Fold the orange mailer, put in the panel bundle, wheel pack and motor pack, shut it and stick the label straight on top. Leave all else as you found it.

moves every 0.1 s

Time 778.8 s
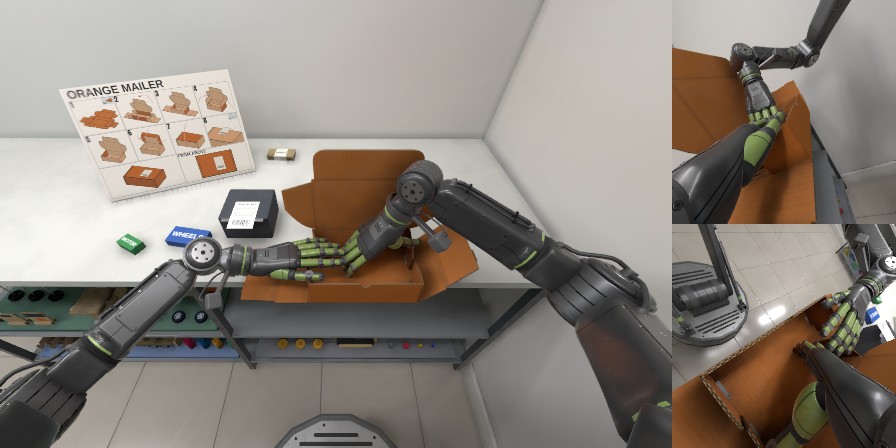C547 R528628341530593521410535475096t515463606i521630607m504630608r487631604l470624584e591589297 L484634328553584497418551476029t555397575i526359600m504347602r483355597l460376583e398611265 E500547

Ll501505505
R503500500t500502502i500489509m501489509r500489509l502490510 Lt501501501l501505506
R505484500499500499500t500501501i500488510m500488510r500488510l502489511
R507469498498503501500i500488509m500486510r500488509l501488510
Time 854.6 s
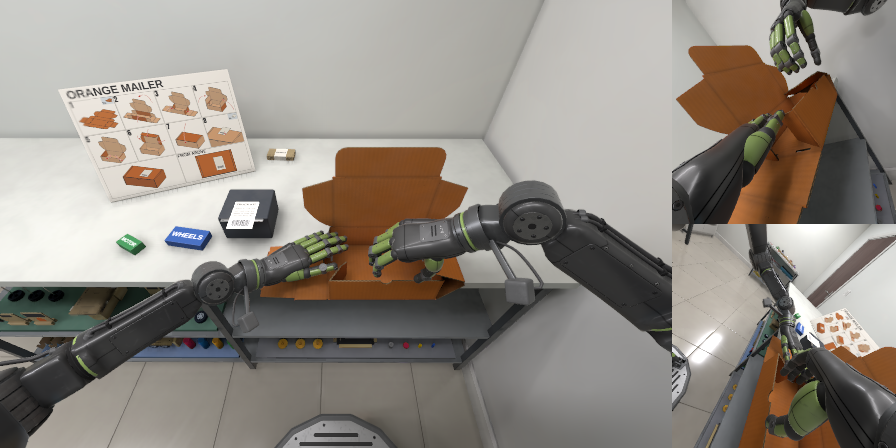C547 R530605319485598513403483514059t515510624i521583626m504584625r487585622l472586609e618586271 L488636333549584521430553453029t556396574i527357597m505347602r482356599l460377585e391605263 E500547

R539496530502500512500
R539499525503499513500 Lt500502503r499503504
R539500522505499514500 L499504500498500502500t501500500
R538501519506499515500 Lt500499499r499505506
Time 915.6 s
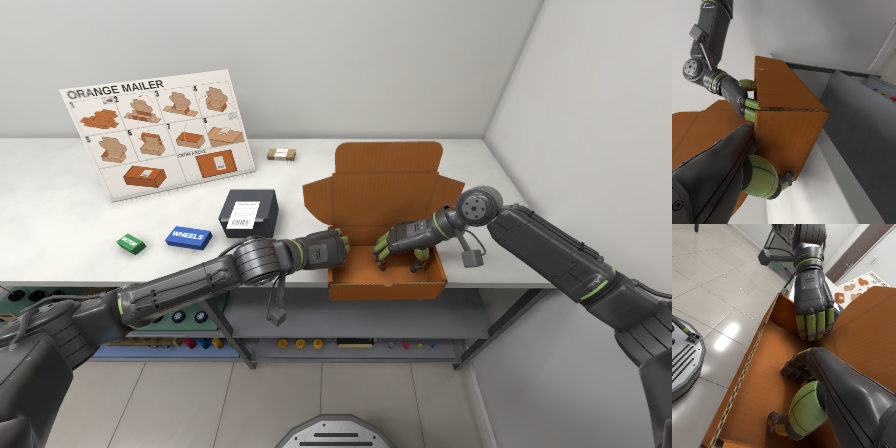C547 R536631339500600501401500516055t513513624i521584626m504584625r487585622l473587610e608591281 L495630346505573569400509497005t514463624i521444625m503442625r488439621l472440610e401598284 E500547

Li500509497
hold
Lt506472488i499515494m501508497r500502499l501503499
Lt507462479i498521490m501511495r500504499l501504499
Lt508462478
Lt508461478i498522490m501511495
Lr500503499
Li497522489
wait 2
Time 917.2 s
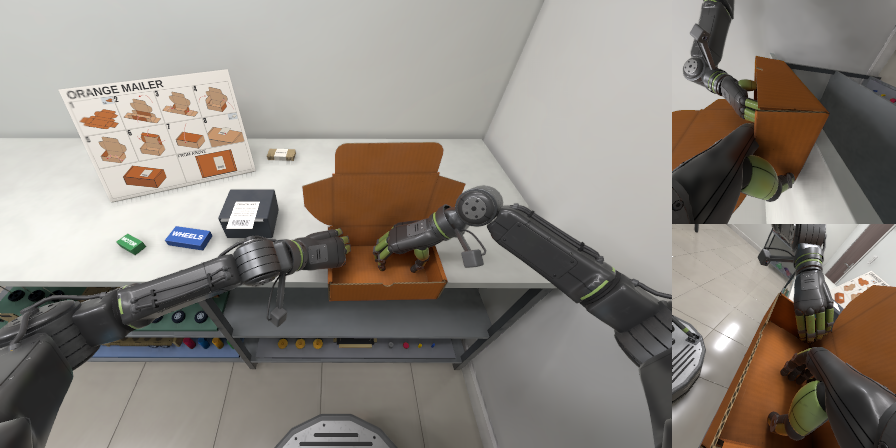C547 R536631339500600501401500516055t513513624i521584626m504584625r487585622l473587610e608591281 L496630346506573568401511497011t513466624i520441625m504439625r487437621l472437609e401598284 E500547

L501509501501500494500t502514500i501488500m500491500r500493501l501491500
L501509502502500495500t501508500i501493500
L500510502502500497500t500501500i500499500
L500510502t500498500i500501500
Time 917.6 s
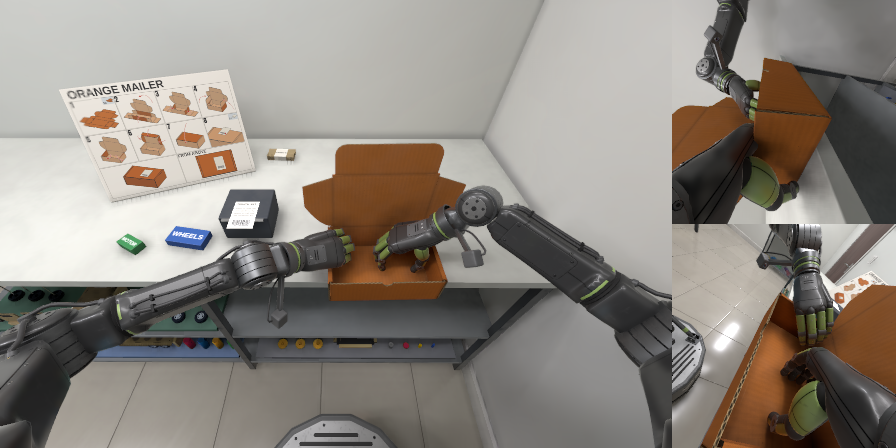C547 R537631339500600501401500516055t513513624i521584626m504584625r487585622l473587610e608591281 L497630346512573567402520497033t515478624i521430626m504430626r487430622l473428609e400599282 E500547

L499510502
L499510502
hold
hold
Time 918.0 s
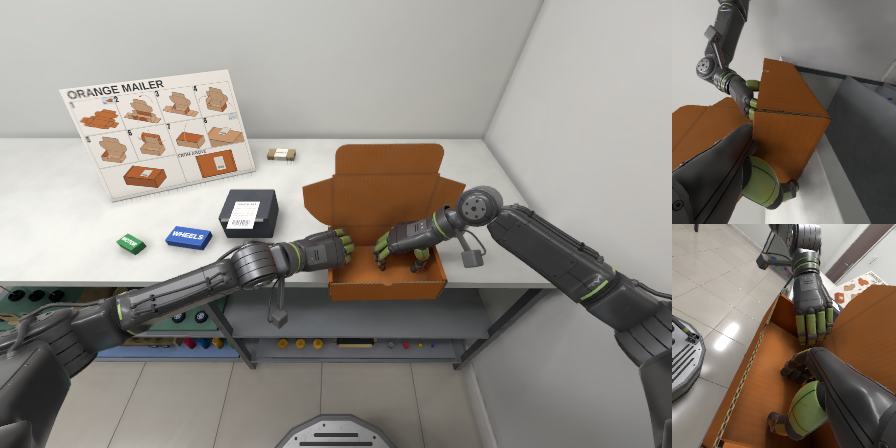C547 R537631339500600501401500516055t513513624i520584626m504584625r487585622l473587610e608591281 L497631346513573567402520497031t515476624i521431625m504430626r487430622l473428609e400599282 E500547

L498499501502500502500t500512500i500488500m500488500r500488500l500488500
L497489500501500504500t500519500i500481500m500482500r501486500l500483500
L498481499496501503500m500484500r500486500
L498477497489502502500r500491500
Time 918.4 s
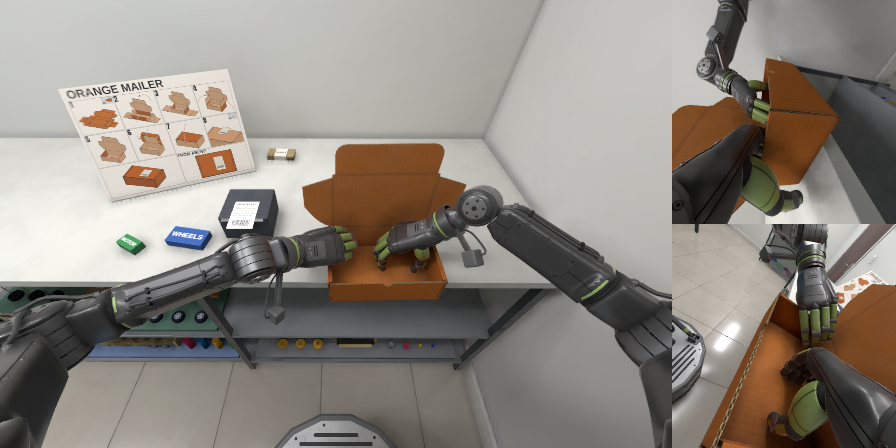C547 R536631338500600501401500516055t513513624i521583626m504584625r487585622l473587610e609591281 L496626345510576565401516497063t515492624i521414626m504414626r488416622l472411609e399596284 E500547

L498478495485503502500l500498499
L498481494484503502500
L498482494483502501500
L498482494483502501500e501477513
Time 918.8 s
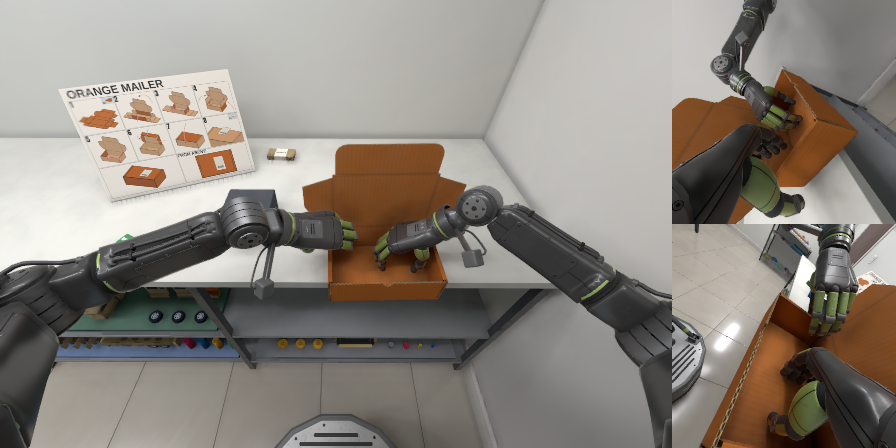C547 R537631338500600501401500516055t513513624i521583626m504584625r487585622l473587610e609591281 L495618342510589544401513497069t515495624i521412625m504411626r487411622l473413610e399584291 E500547

L499482494483502501500
L499482493483502502500l499496499
L499483493483502502500
L499484493484502502500
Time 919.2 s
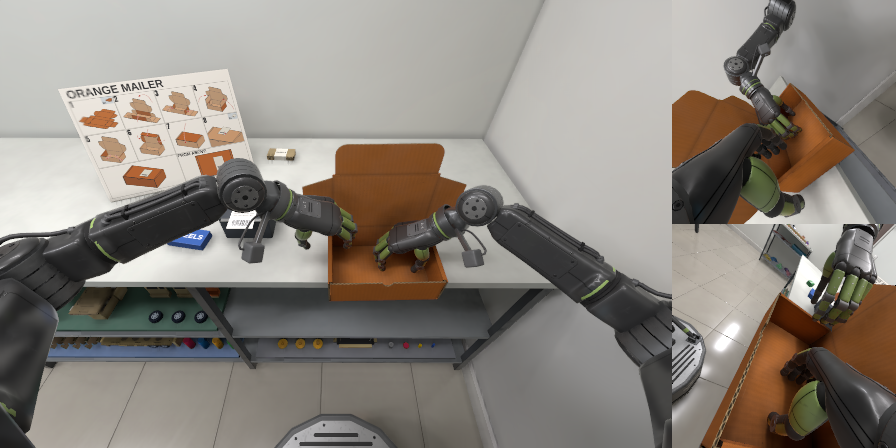C547 R536631338500600501401500516055t513513624i521583626m504584625r487585622l473587610e609591281 L494611338509598520401510497069t515495624i521412625m504411626r487411622l473410609e401577296 E500547

L499490495489501501500
L500496498
L501499500
hold
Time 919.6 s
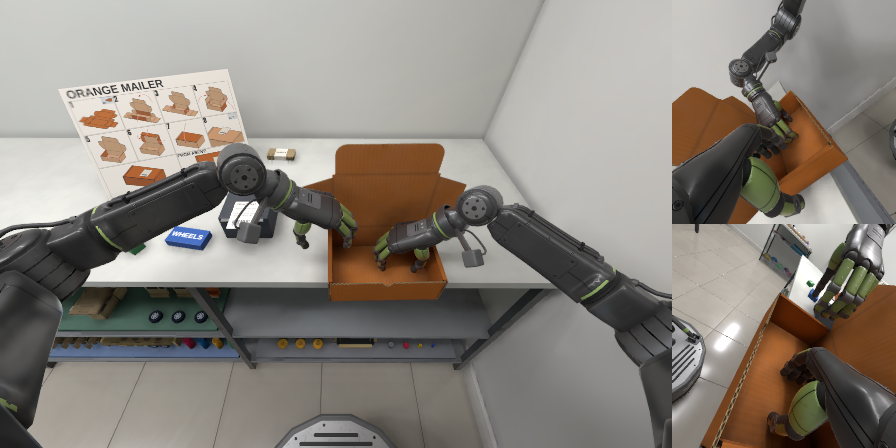C547 R536631338500600501401500516055t513513624i521583626m504584625r487585622l473587610e609591281 L494608336509599510400509497069t515495624i521412625m504411626r487411622l472409609e402575298 E500547

R502510498 L499499500t500505500i500494500m500494500r500494500l500495498
R501503500502499499500 L490497496498498501500t500517499i500486500m500482500r500482500l500486494
R499496503507499499500 L482495492495496501500t500517498i500483498m500483499r500483499l500489495
R496495508512499498500 L482495493495492500500r500489498
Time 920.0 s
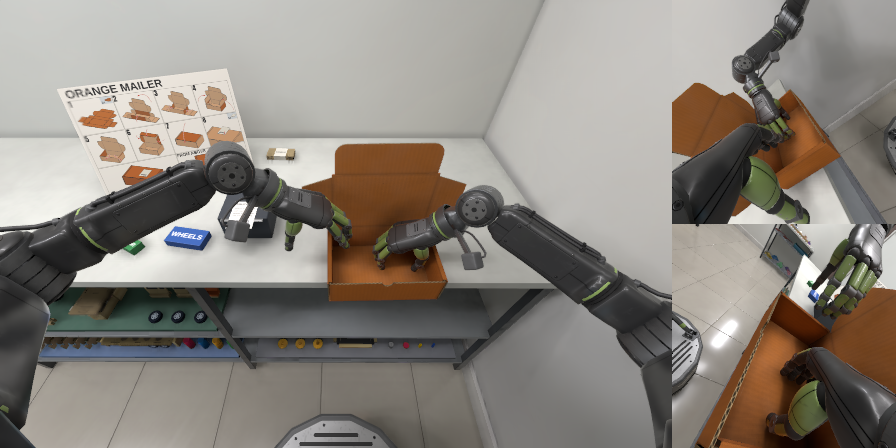C547 R536630339501600508401500514057t515511624i521583626m504584625r487585622l473587610e609590280 L489607334507600506401508492096t515511623i521396625m504394625r487394622l472398604e399574295 E500547

R492495511516498498500t500498501 L487496496495488498500l499495497
R491496513517497498500t500498500 L491497497495486496500r500499500
R492497517515498498500 L492497498496485495500
R495498525509499499500 L493497500496485495500
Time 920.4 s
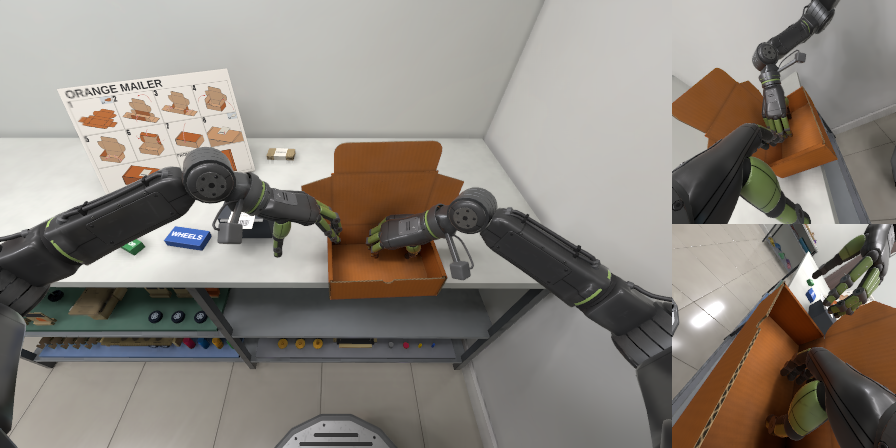C547 R533629346503596528401500511059t514509624i521583626m504584625r487585622l473586610e608591280 L485606333512599502404512473096t515513622i521396625m504393625r487392621l472396602e393575290 E500547

R498498533l499500500 L494497501496485495500
R500499537501500500500l499501499 L494498502496484496500e489496491
R500499534500501500500 L494498501496484495500l500499499e491498491
R500498516496506501500 L494498501497485495500e492501491
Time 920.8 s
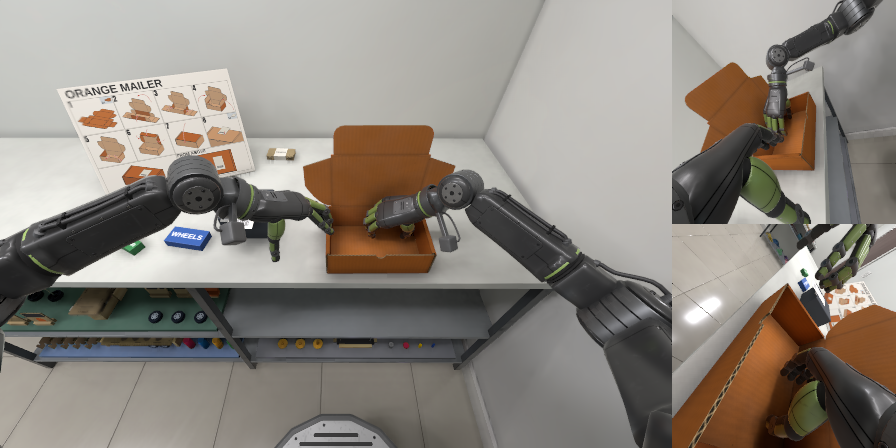C547 R533629362503596529401500513059t514509624i521583626m504584625r487585622l473587609e600591288 L482605334520598499416516448096t515513622i521396625m504393625r487392621l472397603e389574286 E500547

R500498496493511502500l499500500 L494498502497484495500
R501498487491513503500 L495498502497484495500
R501498486490514503500 L495498502497484495500
R501499487490514503500 L495499503497484494500
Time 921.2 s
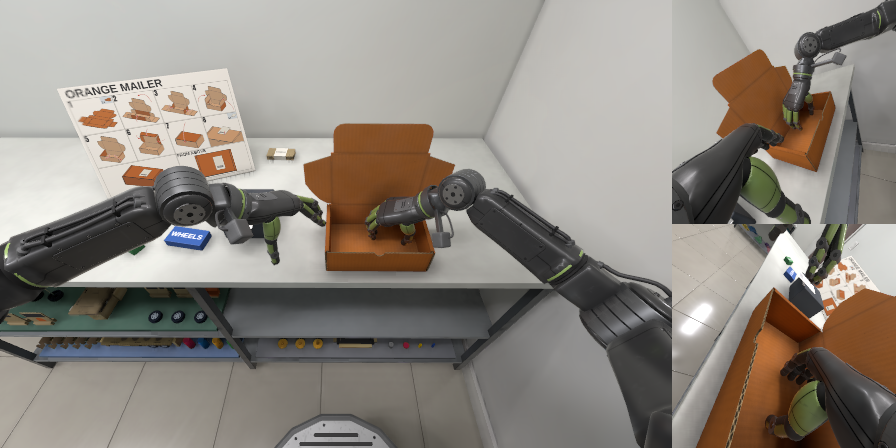C547 R533629358504599517404499530059t514509624i521583626m504584625r487585622l472587609e601591287 L481605335526597500431519430096t515513622i521395625m504393625r487392621l473398603e386575282 E500547

R501500488490513503500 L495499505498484494500
R501500488491513503500 L495499505498484495500
R500502489492512503500 L495499505498485495500
R500508492494507502500 L495500506498484494500
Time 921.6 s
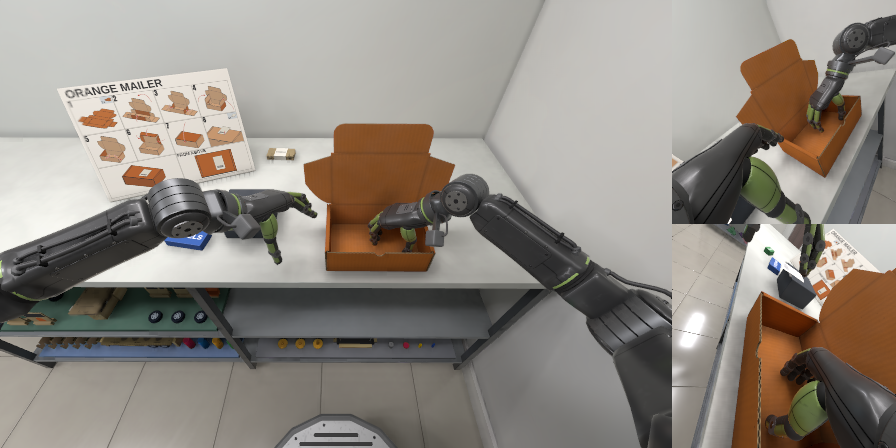C547 R533629352501600502412499548059t514509624i521583626m504584625r487585622l472587609e603592285 L479604338534594504451521415096t515513622i521395625m504393625r487392621l473398603e384577279 E500547

R500514497 L495500507498484494500
R500510499500501500500 L496500507499484495500
R501510498 L496500508499484495500
Rt501502501i500502500m500502501 L496501509499484494500e503507499
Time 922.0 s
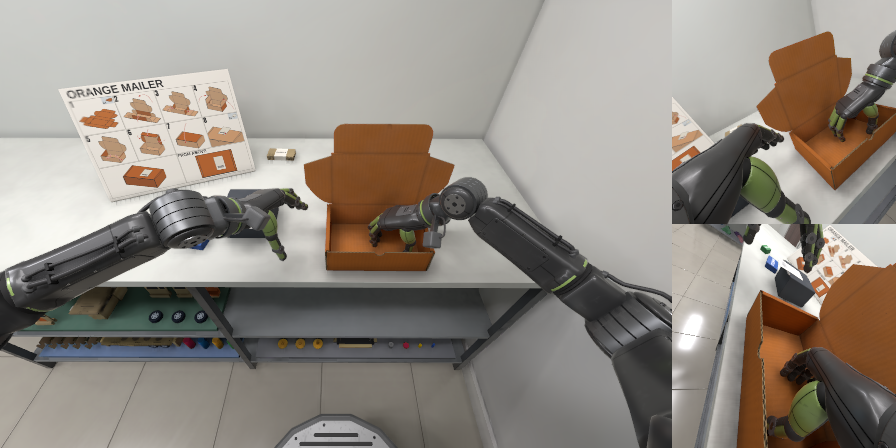C547 R533631353500600501414499551059t514508624i521582626m504583625r487585622l472587609e602593285 L476605343540591512479522405096t515513622i521395624m504393625r487392621l473398603e385581279 E500547

Ri500503500 L496501508499484494500
Rm500502500 L496501508498484495500
Rt502503500m500503500 L497501508498485495500
L499500505499491497500
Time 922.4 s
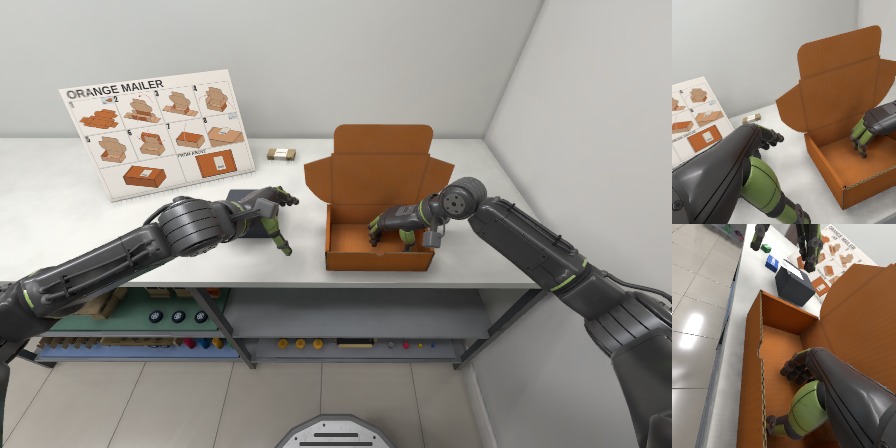C547 R533631353500600501414500551060t514509624i521584626m504583625r487585622l472587609e602593286 L475605346543588519500521402096t515513622i521395624m504393625r487392621l473398603e387585279 E500547

L500500501500497499500
Rm499502501 L500499500
hold
Rt502503501
hold
Rt503504501i500501500
Ri500501499
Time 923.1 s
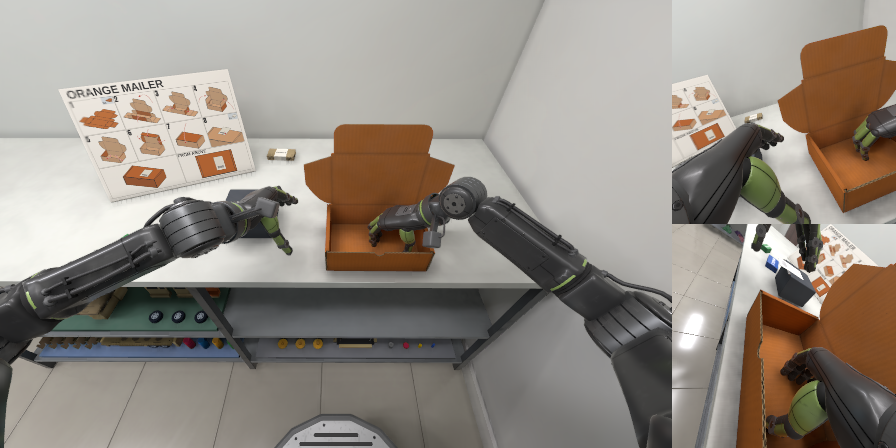C547 R533631353500600501414500551061t515509625i521585625m504584625r487585622l472587609e602593286 L475605346544588521503521402096t515513622i521395624m504393625r487392621l473397603e388586279 E500547

hold
Ri500499500
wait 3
Rt503505500
L500499510
L498497529500502499500
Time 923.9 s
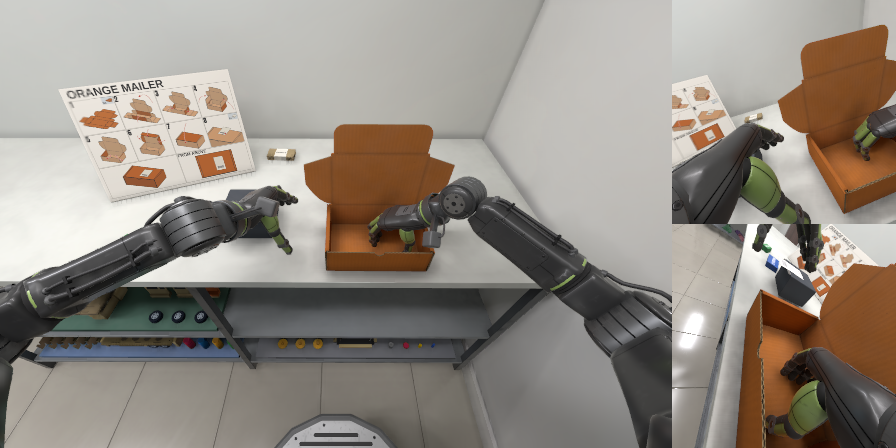C547 R533631353500600501414500551060t515509625i521584625m504585625r487585622l472587609e602593286 L475605348544588520503521402096t515513622i521395624m504393625r487392621l473397603e388586280 E500547

Rm500501501 L499495540500503498500
Rt503505500 L500495541500503498500
L509496530
L522498512e518501517
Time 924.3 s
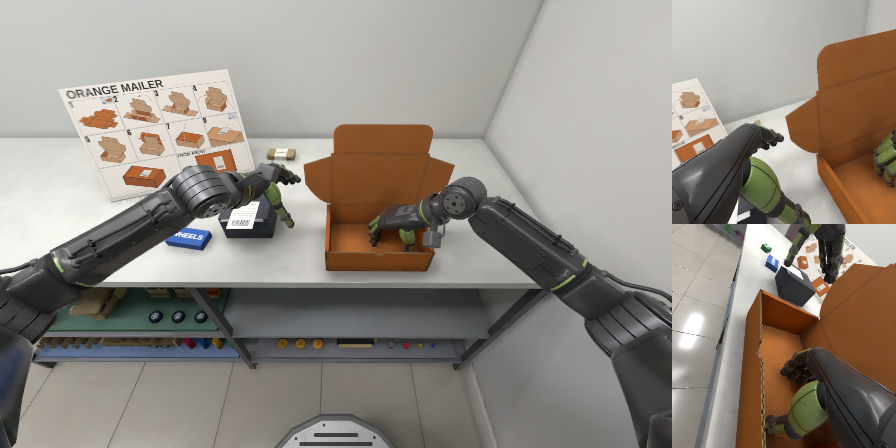C547 R533631353500600501414500551060t515509624i521584625m504584625r487585622l472587609e602593285 L476603364547586518500521402096t515513622i521395624m504393625r487392621l473397603e394585286 E500547

Rm500501501 L525500491
L516501473
Rt502506500 L514504462501499502500
L519504462503498504500
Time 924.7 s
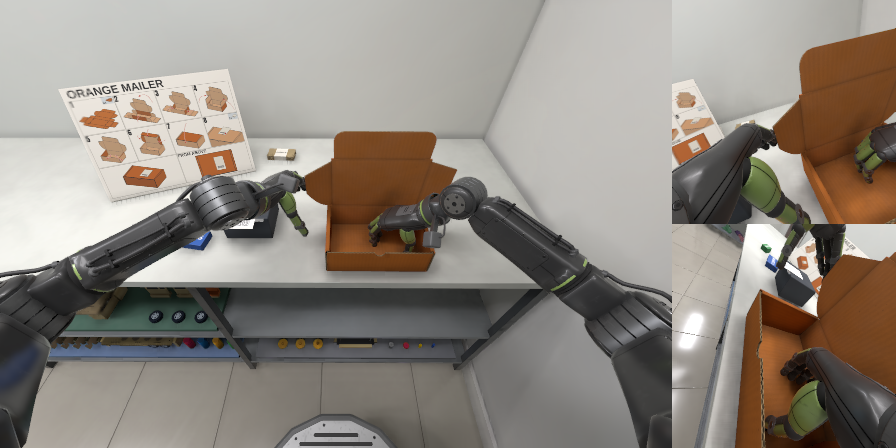C547 R533631353500600501414500551061t515508624i521584625m504584625r487585622l472587609e603593285 L483604355545587520501522402096t515513622i519394624m504393625r487392621l472397603e396587287 E500547

Rt502507500 L528502471505496506500i502499499
L536500484506493507500i502499499e537512521
Rt502507500 L539498495507491508500
Rm499500501 L539497505507490508500i503497499
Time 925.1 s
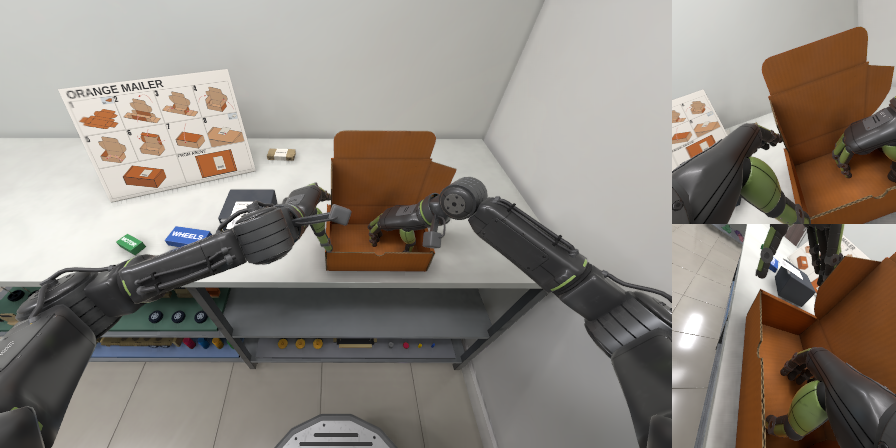C547 R533631353500600501414500551060t515509624i521584625m504585625r487585622l472587609e602593285 L496605349534589531509530405096t515513622i520395624m504393625r487392621l472396603e411593294 E500547

Rt502508500 L535498512506491507500i503496498
L529499517505492506500
L522501520504494505500i503496498
L516502521504495504500i503495497e524494509
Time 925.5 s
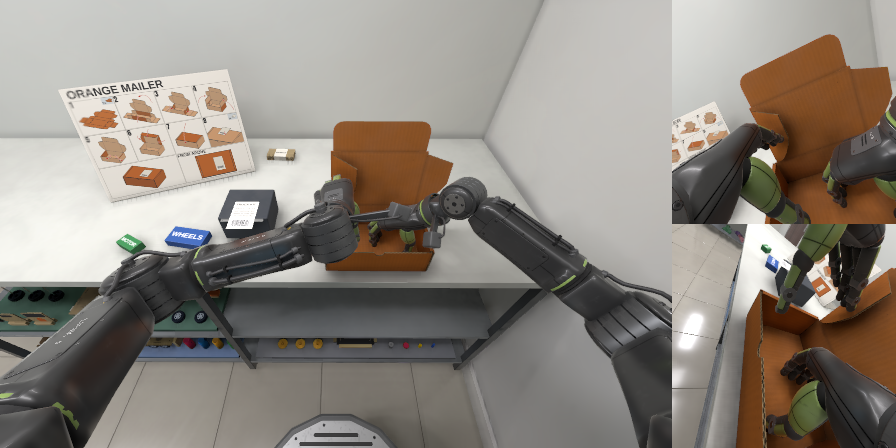C547 R533631353500600501414499551060t515509624i521584625m504585625r487585622l472587609e602593286 L508605356521589541517538409096t515513622i521396625m504393625r487392621l472396602e429593302 E500547

L506501507501498504500i502493496
Rm500499501 L496498483495502503500i502492495
L490497468491504503500i501491495
L488497465490506504500i500494496
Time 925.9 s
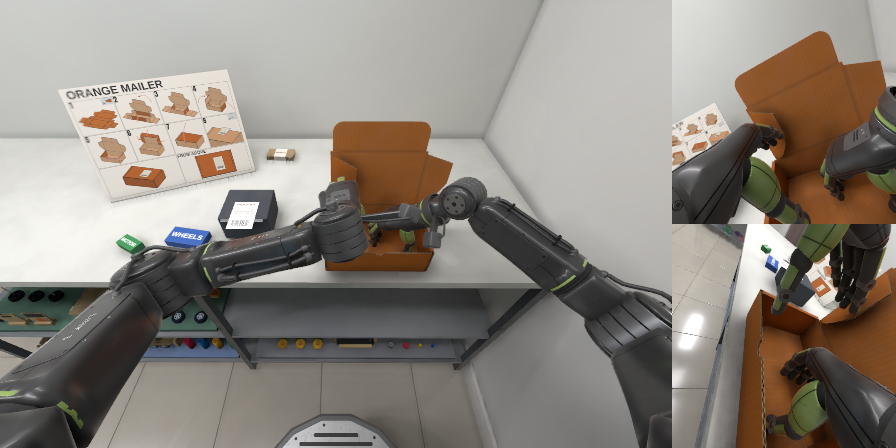C547 R533631353500600501414499550060t515509624i521584625m504585625r487585622l472587609e602593285 L508605352516592537514535407096t515513622i523389621m504393625r487392621l472396602e431592303 E500547

Rm499498501 L488496470491508505500e487495500
Rt502508500 L489495477491510505500i499500500e485492501
L489495484491511504500i499505503
L489495488492512504500i498506504
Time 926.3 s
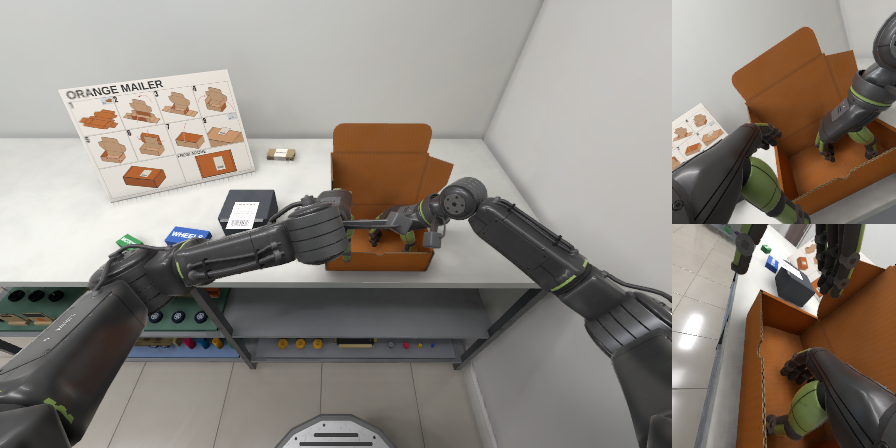C547 R533631353500600501414499550060t515509624i521584625m504585625r487585622l472587609e602593285 L503603341514596522499523403096t515514622i522388620m504393625r487392621l472396602e425590302 E500547

L490495490492513505500i499505503
L491494490492513505500
Rm500498500 L493495493494510503500
Rm500497500 L496498497
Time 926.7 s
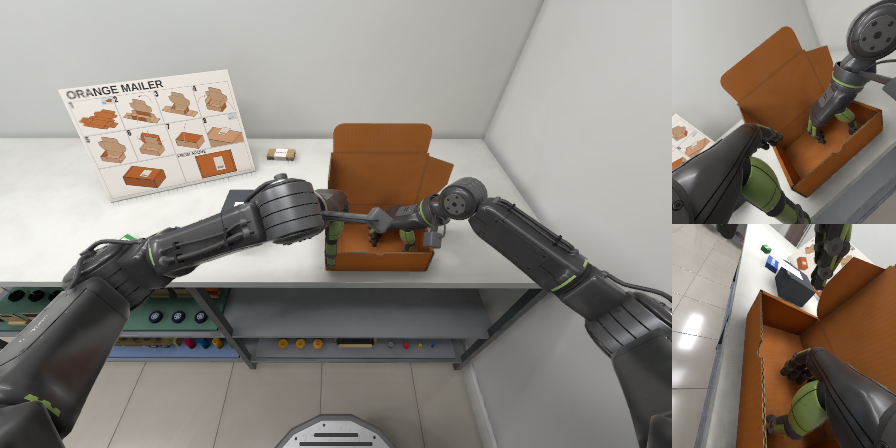C547 R533631353500600501414499550060t515509624i521584625m504585625r487585622l472587609e602593285 L499601336511599509480511403096t515513622i521393623m504393625r487392621l472396602e419587302 E500547

hold
Rt502509500 L499500500500500500500
hold
hold
Re493514495
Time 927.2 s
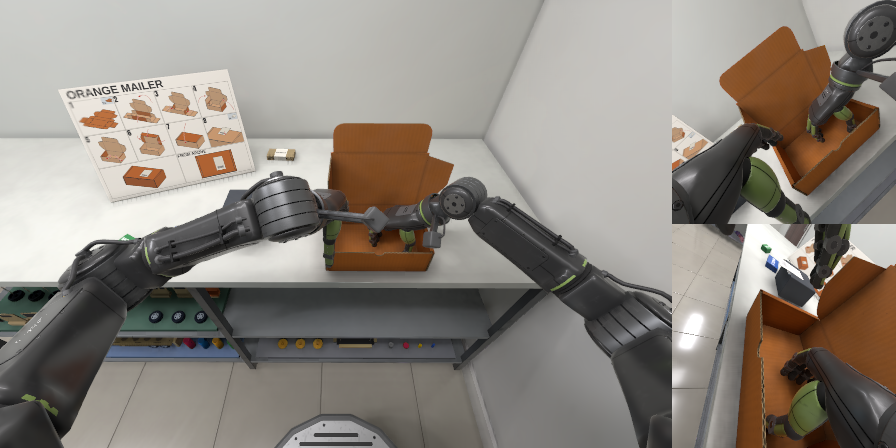C547 R533631353500600501414500551060t515509624i521584625m504585625r487585622l472587609e602593285 L499601336511599509479511403096t515513622i521393624m504393625r487392621l472396602e419587302 E500547

Re488523493
Rm500496501e486524492
Re484523492
Re485520492 L500499500
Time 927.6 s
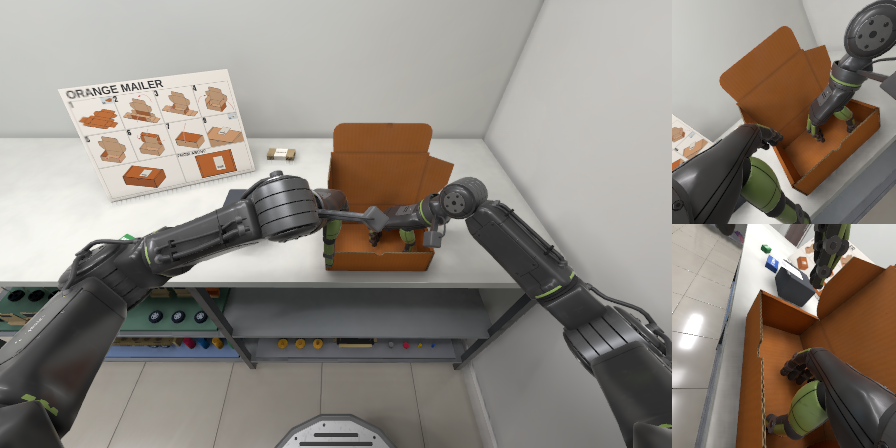C547 R533631353500600501414499551059t515510624i521584625m504584625r487585622l472587609e596601283 L499601336511599509479511403096t515513622i521393624m504393625r487392621l472396602e419587302 E500547

hold
Rm500497500
hold
Rt501506500
hold
R501506498t501499501i500506500m500503500r500506500l501502500 Lt500494502i500506502m500507501r500508500l500506503
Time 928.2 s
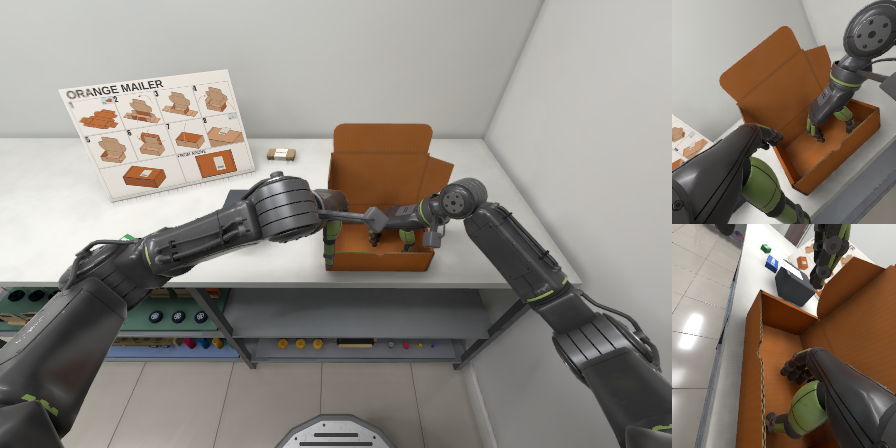C547 R533631353500600501414500551057t516512624i521584625m504584625r487585622l472587609e595603283 L499602336511599509480511403096t515513622i521393624m504393625r487392621l472396602e419587302 E500547

R501490497t501484501i500518500m500517500r500515500l501511497 Lt500489502i500512502m500512501r500512500l500510505
R501470497t501474498i500519499m500524500r500519499l500515494 Lt500487501m500513500r500513500l500511505
R503452497t499479496i500513498m500520498l500512495 Lt500487501i500512500m500511500r500511500
R506450494500500501500t499490497i500506498m500508498r500509499 Lt500494501i500502500m500501500r500505500l499500500
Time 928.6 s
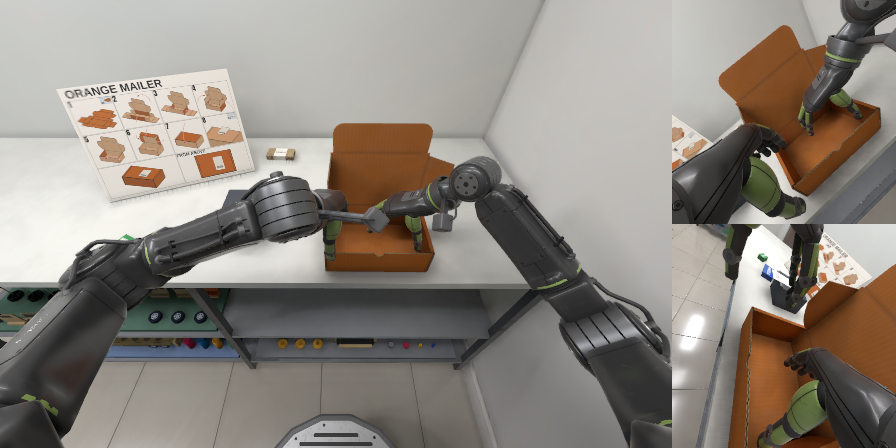C547 R534617351500600500414500551096t516488623i521605624m504608625r487605621l473602604e596599285 L499602335511599509480511403074t515498625i521409626m504409625r487409621l473410609e419587301 E500547

R512460494499504502500t499497499m500501499l499505497 Lt501479500i500511501m500505500r500503500l500499500
R519473496498508504500 Lt500495500i500503500m500502500
R526484498498512506500i500501500 Lt501483499i500510500m500507500
R530492498498514508500 L501500500500502501500t500509499i500498499m500501500
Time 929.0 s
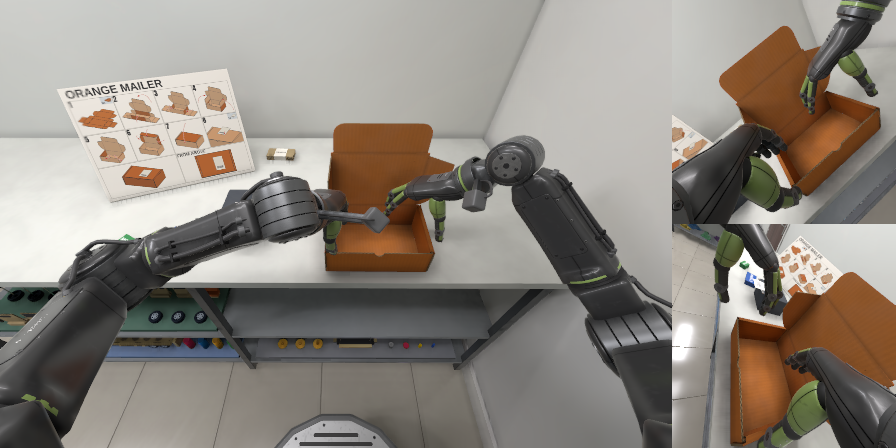C547 R543607349493600499422495562096t515486622i521607623m504608624r487608621l472605601e602595283 L499602335511599509479511403053t516483625i521416626m504413626r487410621l473409609e419587301 E500547

R531495498498515508500 L505503502499508503500
R531495498498516508500 L508505504498514505500
R530495498498516507500e514503479 L510506505497516506500
R529496498498515507500 L510506506497516505500
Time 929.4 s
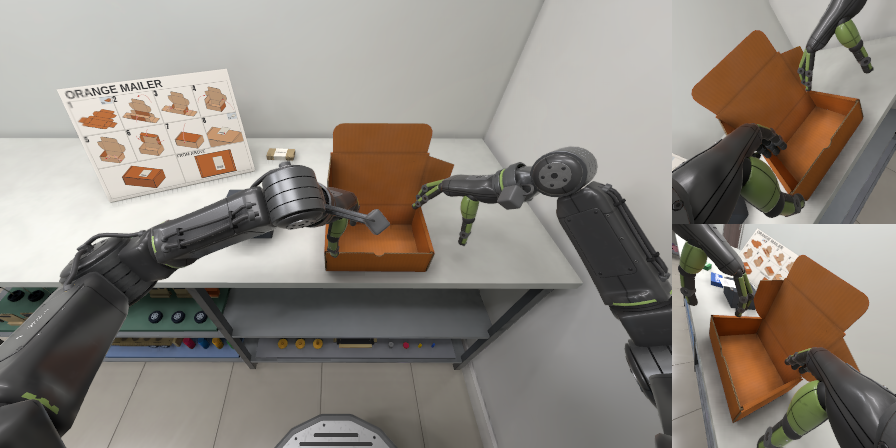C547 R555605349482598499438489577096t515486622i521607624m504608624r487608621l472605601e609596273 L502604337505600504462506408068t515494624i521412625m504412625r487410621l473409609e419585303 E500547

R526497498499515508500 L510506508498517504500
R523497498499516508500 L510505510499517503500
R519498498499516507500 L511505511499517502500
R517499499499515507500 L511505513500517502500
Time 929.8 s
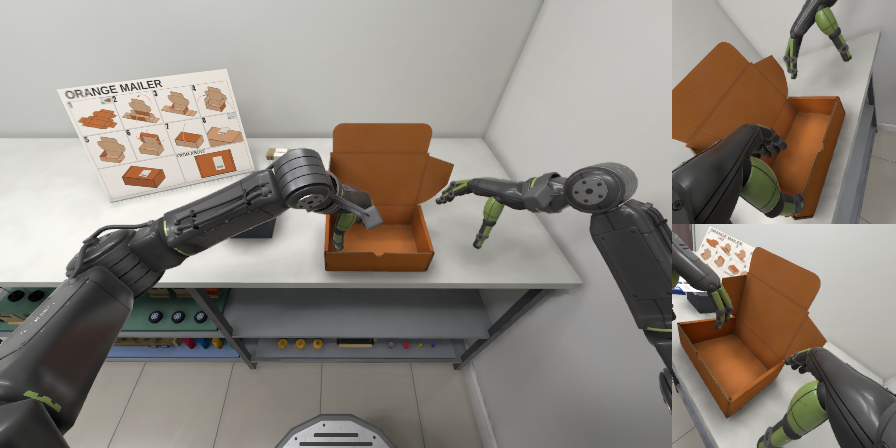C547 R566604349469595504462484591096t515486622i521607624m504608624r487608621l472605601e614597264 L508607342500600500437500423068t515495624i521412625m504412625r487410621l473409609e422583304 E500547

R514500499500515507500 L512505515500517501500
R512501499501516507500 L512505516500517500500
R510501501501515507500 L511507516501517500500
R509500504500514507500 L509511514501515500500
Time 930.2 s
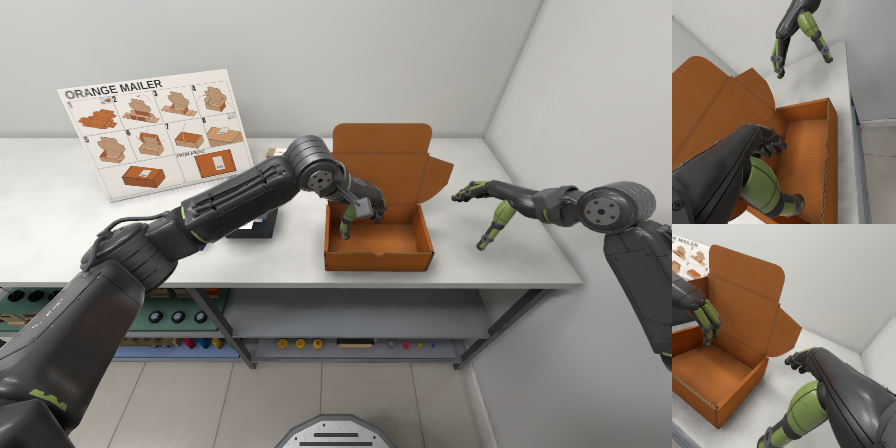C547 R571604350460591513486480597096t515486622i521607624m504608624r487608621l472605601e616599256 L513610350499600500419500441068t515495624i521412625m504412625r487410621l473409609e426582306 E500547

R507500509500513507500 L506523509500510500500
R505499516500510506500 L503535504500505500500
R502497529500505504500 L500541501e500516493
R496494537501502503500 L499540500
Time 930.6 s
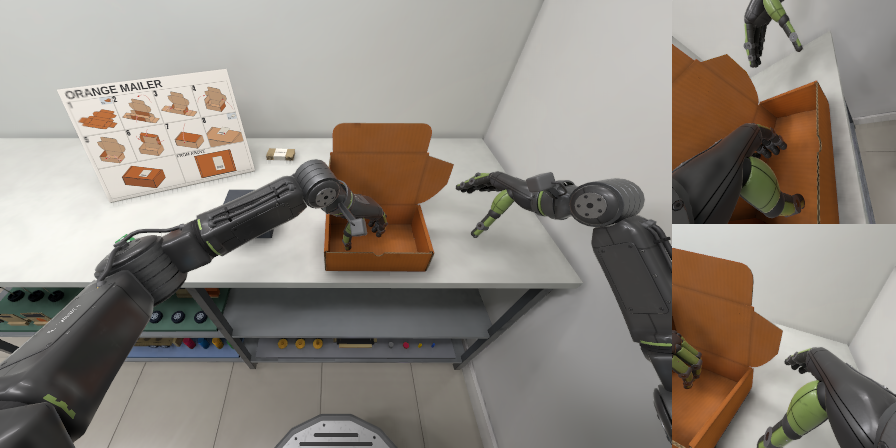C547 R573604360454587518500480598096t515486622i521607624m504608624r487608621l472605601e613601260 L514626352499600500415500447068t515495624i521412625m504412625r487410621l473409609e428587305 E500547

R481495525 L498532500
R471497503500500500500 L499522499
R477499479 L500510497
R487502465501501498500 L498509497
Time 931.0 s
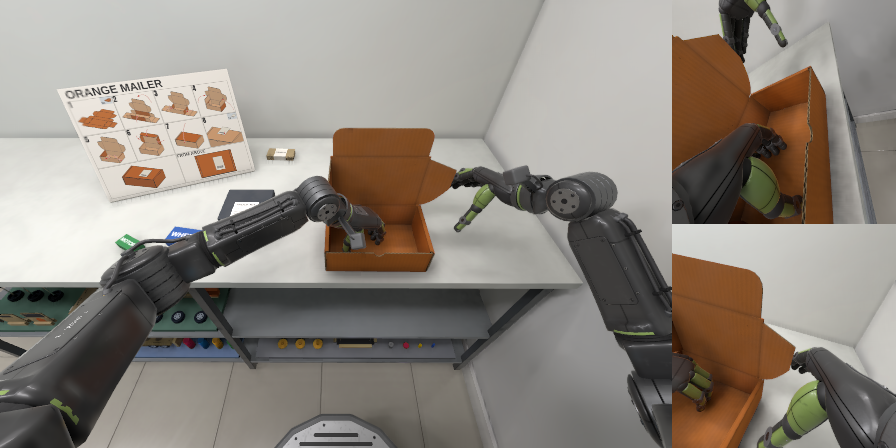C547 R565603361454587519501479598096t515486622i520608623m504608624r487608621l472605601e609603265 L515632352500600501415500447069t515496624i521412625m504413625r487410621l473409609e429590303 E500547

R485503463502502497500 Lm501498500
R475503469503503495500i502498501 Lt501498501
R466501481505505493500
R461500492507507491500i502498501e475520510 Li500499500m500498501
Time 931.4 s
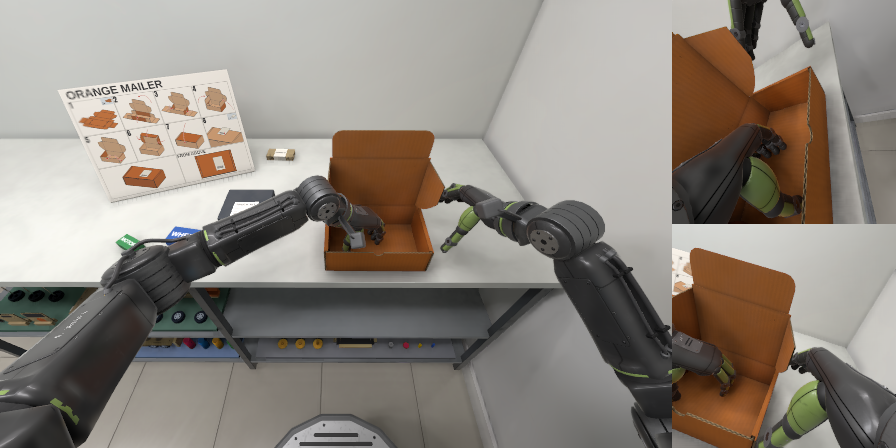C547 R554604349463589528507472596096t515486622i520608623m504608624r487608621l472605601e609607257 L515632353500600501415500447069t514496624i521412625m504412625r487410621l473409609e429590303 E500547

R460499504507509491500 Lt501498501
R463498512506509493500
R468499518505508494500i503499500
R474500520504507494500 Lt502498500
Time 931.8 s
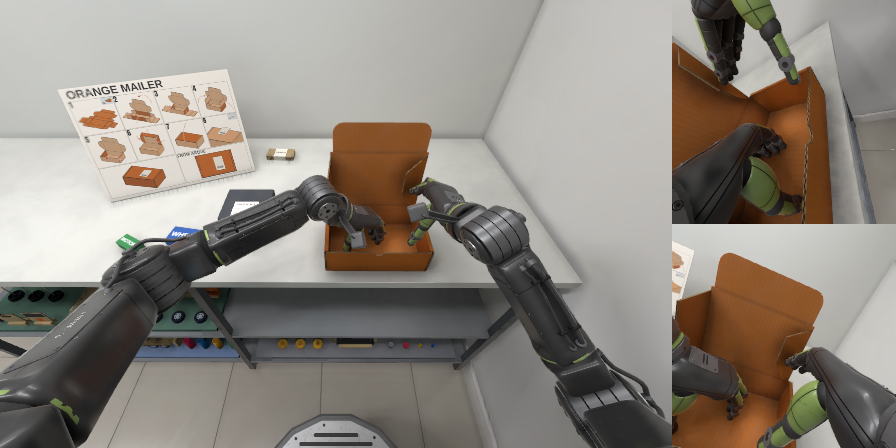C547 R541604355477589540517463591096t515486622i521604625m504608624r487608621l472605601e594615267 L515632353499600501415500447069t514496625i521411625m504412625r487410621l473409609e429590304 E500547

R480502521503505494500 Lt501499500i500501500m500500501
R487503516502503495500 Lt501494500i500504500m500502500
R499500492497499496500i502506497 Lt501489500i500506500m500503500
R508496468491495496500i501507497 Lt501490500i500504500
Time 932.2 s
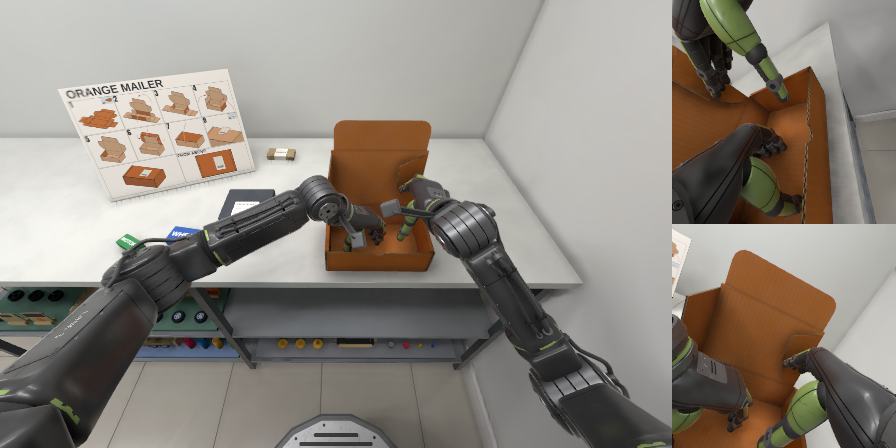C547 R538605355484591539516463592096t515487623i523602625m504608624r487608621l472605601e587616273 L515632352500600501415500447067t514495624i521414625m504412625r487410621l473409609e430590303 E500547

R512494461489493496500i501508496 Lt501493500i500501500m500502500
R511495466490491495500i500508496 Lt501494500
R511495475490489495500i500508496 Lt501496500i500499500m500501500
R511494481490487495500i499503499 L498504497
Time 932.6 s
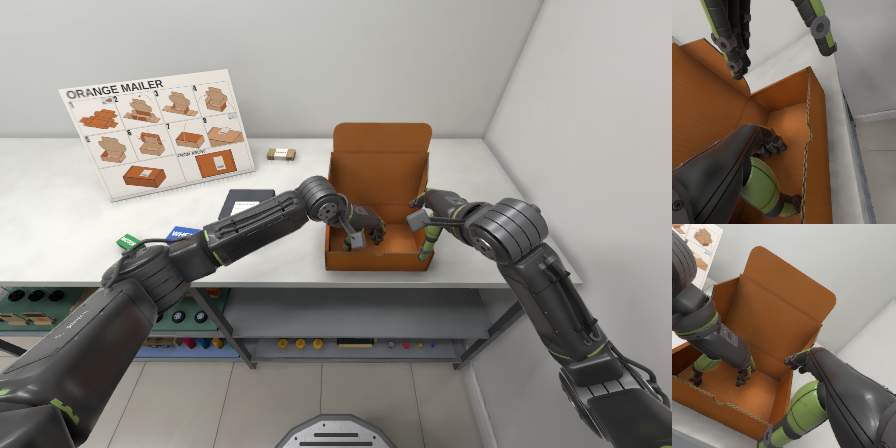C547 R543603342486596523501477597096t515487623i522607624m504608624r487608621l472605601e595612271 L515632352500600501415500447067t514495624i520414625m504412625r487410621l473409609e429590303 E500547

R510494486491486495500i499501500 L498485494t501497500
R510494488492485495500i499500500 L498463490i501499500m500501500
R511495487492485495500 L498447487t500502500i501498500m500499500
R512497487493485494500 L494451483
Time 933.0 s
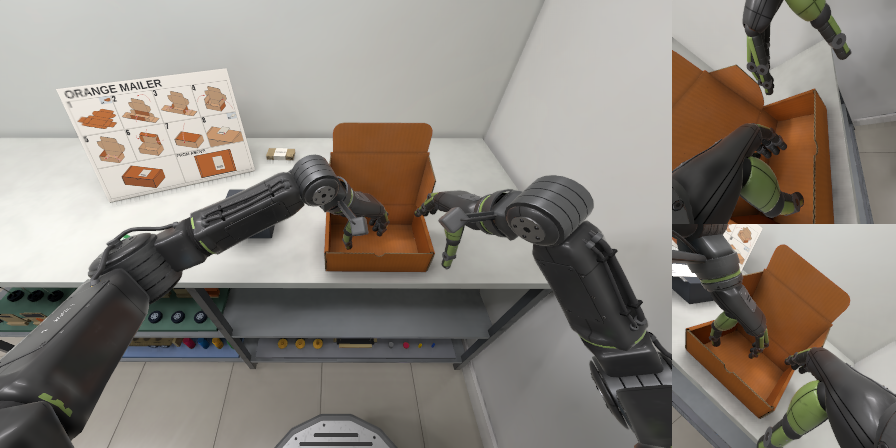C547 R547601336490599509480489597096t515486622i521607624m504608624r487608621l472605601e602605271 L514619348500600500415500447065t515493624i521413625m504412625r487410621l473409609e427586304 E500547

R512500489495485493500 L480466479
R514503493496485493500 L465481478
R519504499497485495500 L454490485500497499500e458496485
R525504507498484497500 L449494494499493499500
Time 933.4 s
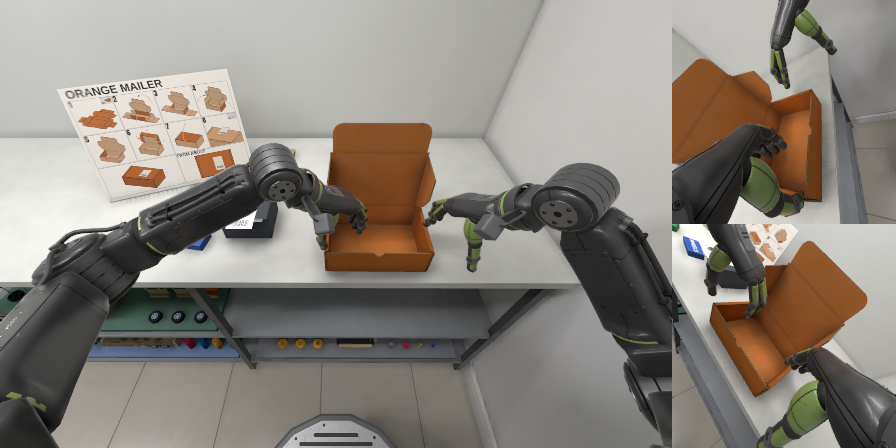C547 R557603334499600501455499589096t515486622i521607624m504608624r487608621l472605601e609601268 L499608340500600501417501444068t515494624i521412625m504411625r487410621l473409608e414582301 E500547

R531504515499483498500 L447496503499491500500
R535505520500483499500 L447497508499490501500
R536505523500483500500 L448496509500489500500
R533504521501485500500 L452496508500490500500
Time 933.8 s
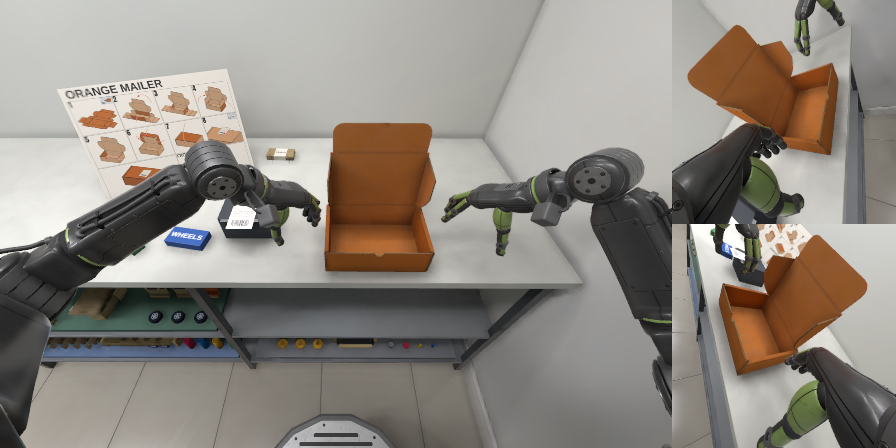C547 R572606343499600499433500574096t515486622i521607624m504608624r487608621l472605601e614596267 L476607343500600501427501432068t515494624i521412625m504411625r487410621l473409608e397581292 E500547

R518501511501491500500 L471498505500494500500
R505500502
hold
L500499499
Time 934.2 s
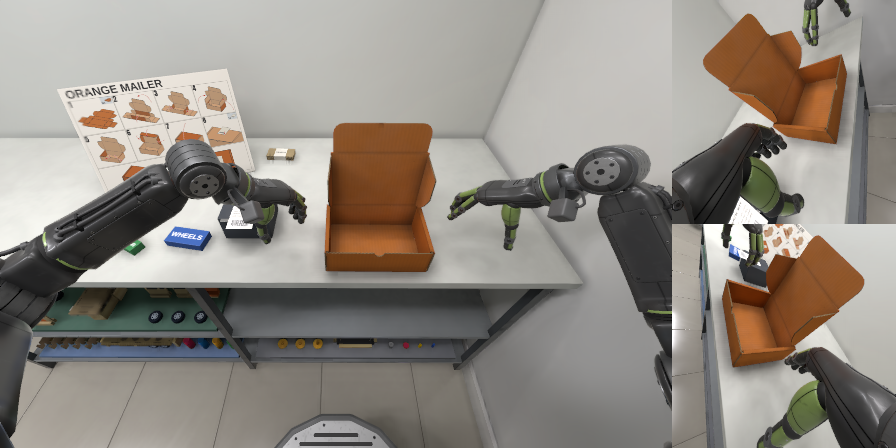C547 R575606345500600500429500571096t515486622i521607624m504608624r487608621l472605601e614595268 L471607344500600501429501429068t515494624i521412625m504411625r487410621l473409608e393580288 E500547

hold
hold
L499499498
R499498499 L498498498
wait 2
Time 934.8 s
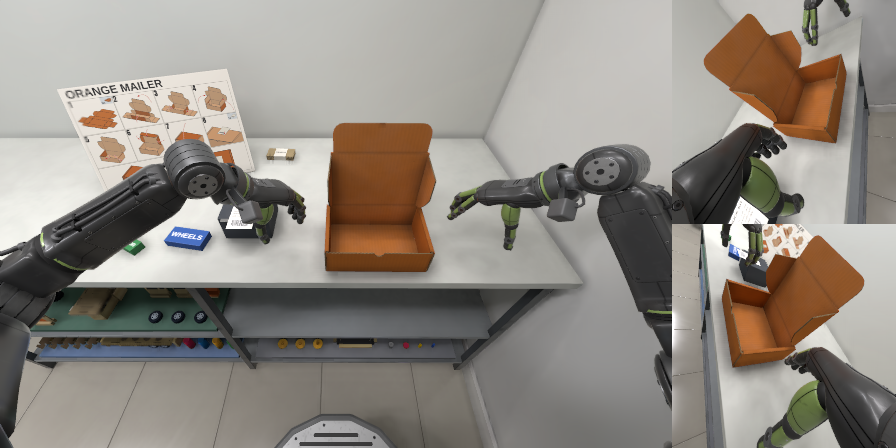C547 R575606345500600500430500571096t515486622i521607624m504608624r487608621l472605601e614595268 L471606344500600501429501429068t515494624i521412625m504411625r487410621l473409608e393580288 E500547

L499499502
R500499499 L496499520500496500500t500502500i500499500m500499500r500499500l500499500
L493498539500491500500
R500499499 L491498548500489500500
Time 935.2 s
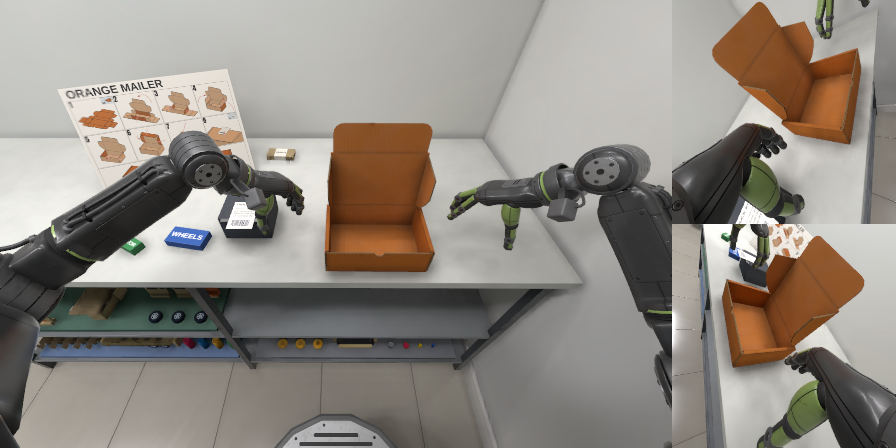C547 R575606345500600500430500571096t515486622i521607624m504608624r487608621l472605601e614595268 L469606353500600501434500425070t515496624i521411625m504411625r487410621l473409608e396579291 E500547

L491498549500489500500
L491497549500490500500
L491497548501490500500
L491498548501489500500e525488519
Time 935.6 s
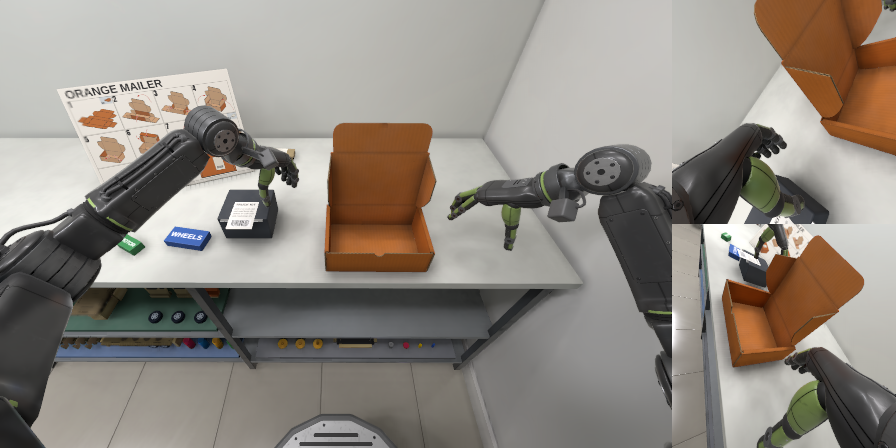C547 R575606345500600500430500571096t515486622i521607624m504608624r487608621l472605601e614595268 L465606375500600500447500415070t515496624i521411625m504411625r487410621l473409609e405577299 E500547

L490498548501489500500
L490497549501489500500
L492497545501490500500
L495498527501494501500
